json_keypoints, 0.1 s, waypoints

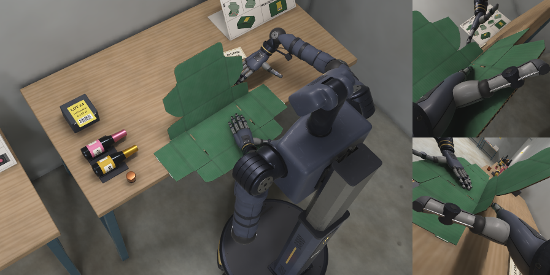R 568 -253 811, 0 10 -99, 1 99 10, 96, tips 122 1 31, 20 145 94, 4 153 102, -18 145 97, -39 125 84. L 375 -56 729, 34 -21 -92, -85 36 -40, 96, tips 122 -1 32, 21 -144 97, 1 -155 100, -21 -146 96, -39 -123 84. Base. Camera -336 769 2502, 39 -34 -86, -60 -80 4
{"right": {"points": [568.1, -265.4, 930.7, 567.5, -310.6, 805.3, 568.2, -195.3, 817.3], "thumb": [121.9, 0.8, 31.2], "index": [20.1, 145.0, 94.1], "middle": [4.1, 153.0, 102.1], "ring": [-17.8, 144.6, 97.4], "little": [-39.0, 124.6, 83.5]}, "left": {"points": [334.6, -30.8, 839.2, 326.3, -35.5, 706.3, 424.4, -77.0, 752.2], "thumb": [121.6, -0.9, 31.8], "index": [21.0, -143.8, 96.7], "middle": [0.8, -154.6, 100.3], "ring": [-21.1, -145.9, 96.0], "little": [-39.5, -123.4, 84.4]}, "base": [0.0, 0.0, 0.000]}

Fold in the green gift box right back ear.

{"right": {"points": [569.3, -265.8, 930.1, 569.2, -310.3, 804.4, 568.9, -195.0, 817.1], "thumb": [122.0, 1.1, 31.5], "index": [27.8, 145.3, 93.6], "middle": [3.6, 152.4, 102.6], "ring": [-17.8, 144.4, 97.5], "little": [-39.3, 125.4, 82.2]}, "left": {"points": [338.8, -29.3, 829.2, 321.8, -31.4, 697.0, 422.7, -73.7, 735.6], "thumb": [121.5, -0.8, 31.8], "index": [19.9, -141.1, 98.5], "middle": [-1.8, -151.9, 103.5], "ring": [-21.1, -134.3, 107.8], "little": [-40.1, -119.8, 88.9]}, "base": [0.0, 0.0, 0.001]}
